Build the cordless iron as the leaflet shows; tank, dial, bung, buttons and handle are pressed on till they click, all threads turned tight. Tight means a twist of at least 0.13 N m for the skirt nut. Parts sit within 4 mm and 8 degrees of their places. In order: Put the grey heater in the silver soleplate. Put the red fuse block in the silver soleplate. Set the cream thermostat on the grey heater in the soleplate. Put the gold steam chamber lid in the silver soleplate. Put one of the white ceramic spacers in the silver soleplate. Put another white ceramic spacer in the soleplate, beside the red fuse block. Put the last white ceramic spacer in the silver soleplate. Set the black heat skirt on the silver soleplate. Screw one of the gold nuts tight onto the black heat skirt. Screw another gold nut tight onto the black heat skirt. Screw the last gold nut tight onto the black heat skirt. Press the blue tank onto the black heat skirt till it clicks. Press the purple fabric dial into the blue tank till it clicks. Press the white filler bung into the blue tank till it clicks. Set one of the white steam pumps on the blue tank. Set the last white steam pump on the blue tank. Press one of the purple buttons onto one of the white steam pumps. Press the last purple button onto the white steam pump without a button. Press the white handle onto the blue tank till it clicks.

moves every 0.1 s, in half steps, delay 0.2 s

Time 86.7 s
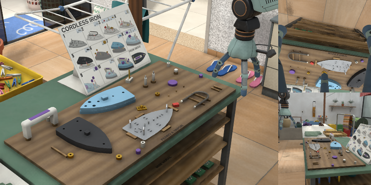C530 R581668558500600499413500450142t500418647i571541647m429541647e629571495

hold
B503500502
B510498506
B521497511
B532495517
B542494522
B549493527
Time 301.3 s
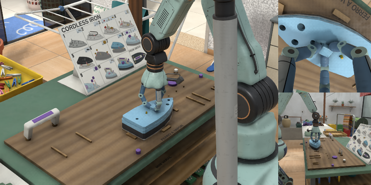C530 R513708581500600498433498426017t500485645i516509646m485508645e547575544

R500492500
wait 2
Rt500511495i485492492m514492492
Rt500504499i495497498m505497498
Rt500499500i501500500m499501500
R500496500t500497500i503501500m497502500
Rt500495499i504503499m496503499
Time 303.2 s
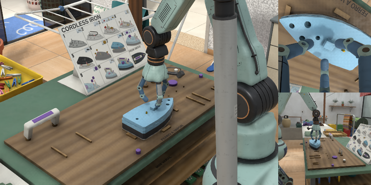C530 R514702585499600498428498430048t500468646i527516646m472516647e550573542

R532496606501526498500
R532502604501526498500
R532506604503526499500
R532512604503526499500
R531516602503524499500
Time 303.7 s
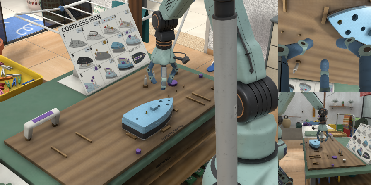C530 R523699612499600498414498449050t500467646i529516646m471517647e551578554

R531522602503524499500
R530528601503526499500
R529538596503526499500
R528546589503524499500
R521548571503522499500
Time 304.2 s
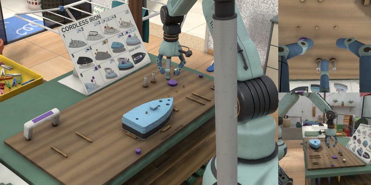C530 R531705640500600498404499471050t500467646i529516646m471517647e552590572

R513542545503516499500
R505524522503510499500
hold
R500500500502500501500
hold
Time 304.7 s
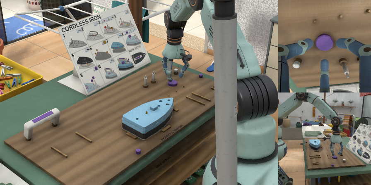C530 R535715654500600499401500486050t500467646i529516646m471517647e553603584

hold
R498516499
R498532499
R500538500
R500532500
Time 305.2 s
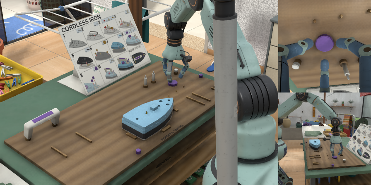C530 R535717653500600500401500486050t500467646i529516646m471517647e553604584

R500520500
hold
hold
Rt500504500i496498500m504497500
hold
Rt500504500i496498500
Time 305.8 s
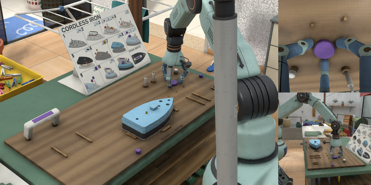C530 R535722654500600500401500486049t500468646i529516646m472516647e552607586

Rt500504500i496498500m504498500
Rt500504500i496498500m504498500
Rt500504500i496498500m504498500
Rt500501499i497498499m503498499
Rt500505498i493496497m508496497
Rt500509497i488493495m512493495
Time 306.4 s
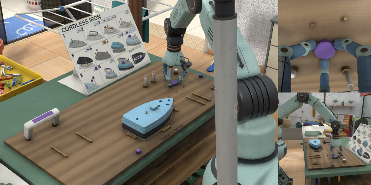C530 R535722654500600500401500486039t500473647i524514647m476514647e552607586

Rt500510497i488493495m512493495
hold
hold
R499476497
R496450489
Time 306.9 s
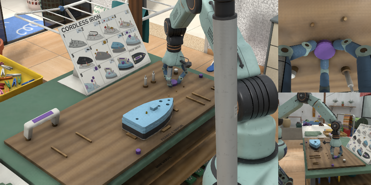C530 R535722654500600500401500486036t500475646i523513646m478513646e552607586

R488428468
R481422445
R473430427
R467446413
R464458403
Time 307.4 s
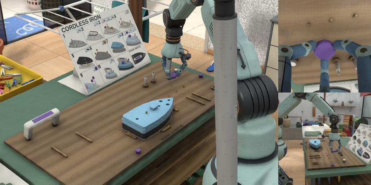C530 R532707645500600500401500486036t500475646i523514646m478513646e552592574

R462466398
R462474398
R462480398
R461484395
R461488395
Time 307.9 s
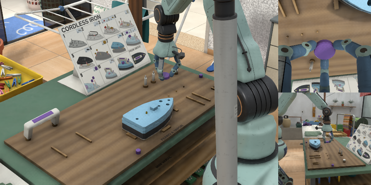C530 R524698621500600501401500486036t500475646i523514646m478513646e551581559

R460492393
R460494394497502501500
R461498395
R463502400
R469504418
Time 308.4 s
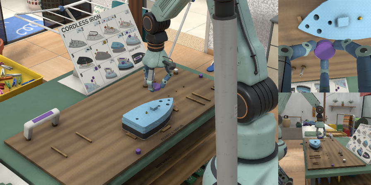C530 R512694590500600500401500487036t500475646i523514646m478513646e552571539

R477504439
R487504466
hold
hold
hold
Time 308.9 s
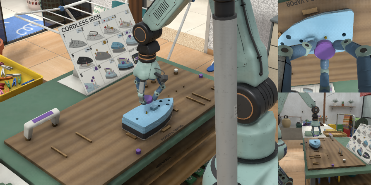C530 R506695574500600500401500487036t500475646i523514646m478513646e552570534

hold
R500514500494500504500i489492495m511494495
R500530500490500507500
R502530501492500503500
R502522501497500501500
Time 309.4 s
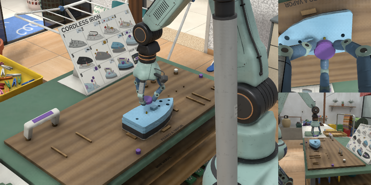C530 R506696573499600498401499487036t500475646i523513646m478513646e552570535

R501516498
R501516498m509494496
R500518500
R499518502
R498518499
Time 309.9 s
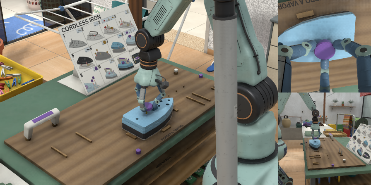C530 R507702573497600495401497487035t500474646i523513646m479513646e549573539

R500516500
R500512500
R500510500t500507497i491495496m507496497
Rt500502499i497498499m502499499
Rt500499500i501500500m499500500
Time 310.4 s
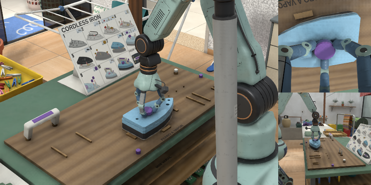C530 R507707573497600495401497487035t500474646i523513646m478513646e546574541

Rt500496500i503501500m498501500
Ri503501500m498501500
hold
Rt500498501i501500500
R500498500505500498500t500498501
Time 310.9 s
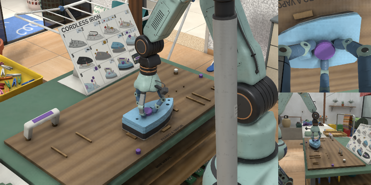C530 R507708573497600495401497487041t500472646i526514646m475514646e546575542

R498496499511500494500m499501500
R498488499
R498482499t500505500i496499500m503498500
R500484500m503498501
R500490500t500505500
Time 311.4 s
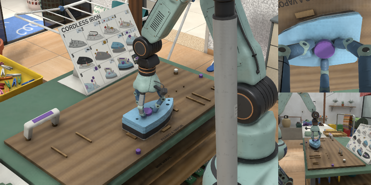C530 R506706573500600500401500486044t500470647i527514646m475515646e546574540

R500494500t500503500i496498500m503498500
R500498500t500501500i499500500m501499500
R500506500t500504499i495497499m506497498
R500512500t500501500i498499500m502499500
R500514500t500503499i496498499m504498499
